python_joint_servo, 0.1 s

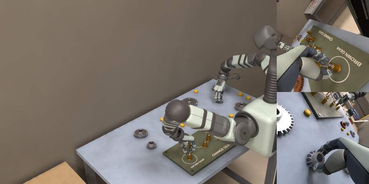R joints 106 33 30 56 20 -71 -138, 544 -289 27, 0 0 -100, -25 97 0, 28, tips 13 18 105, 20 58 106, 6 58 105, -8 34 55. L joints 155 49 -4 131 11 -33 -121, 309 233 64, -5 0 -100, 10 99 -1, 21, tips 13 -22 105, 21 -55 106, 6 -56 105, -8 -35 47. Torso joints 728. Base. Camera -586 1197 1209, 68 -52 -52, -63 -77 -6
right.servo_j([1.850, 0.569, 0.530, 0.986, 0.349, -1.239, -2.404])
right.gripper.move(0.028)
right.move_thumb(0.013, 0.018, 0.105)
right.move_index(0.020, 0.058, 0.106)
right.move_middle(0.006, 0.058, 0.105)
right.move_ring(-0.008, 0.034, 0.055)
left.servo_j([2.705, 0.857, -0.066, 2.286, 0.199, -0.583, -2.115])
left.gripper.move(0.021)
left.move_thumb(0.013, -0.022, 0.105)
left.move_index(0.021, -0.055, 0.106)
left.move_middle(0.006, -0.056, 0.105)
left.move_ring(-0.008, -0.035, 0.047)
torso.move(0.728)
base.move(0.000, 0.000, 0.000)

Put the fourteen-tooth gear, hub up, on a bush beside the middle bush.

right.servo_j([1.842, 0.561, 0.524, 0.969, 0.343, -1.253, -2.409])
right.gripper.move(0.013)
right.move_thumb(0.013, 0.025, 0.104)
right.move_index(0.020, 0.055, 0.105)
right.move_middle(0.006, 0.056, 0.105)
left.servo_j([2.658, 0.840, -0.001, 2.184, 0.179, -0.633, -2.051])
left.gripper.move(0.039)
left.move_thumb(0.013, -0.012, 0.105)
left.move_index(0.020, -0.066, 0.105)
left.move_middle(0.006, -0.066, 0.105)
left.move_ring(-0.008, -0.034, 0.051)
